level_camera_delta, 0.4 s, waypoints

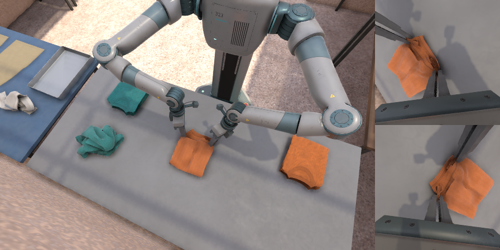R -77 951 374, 8 96 -25, 1 -25 -97, 7. L 70 962 321, -36 91 -21, 74 41 53, 6. Base. Camera 979, -5 91 40, 100 6 0

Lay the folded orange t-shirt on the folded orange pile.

R499496498502501498501 L500493497506497498501 B501500500
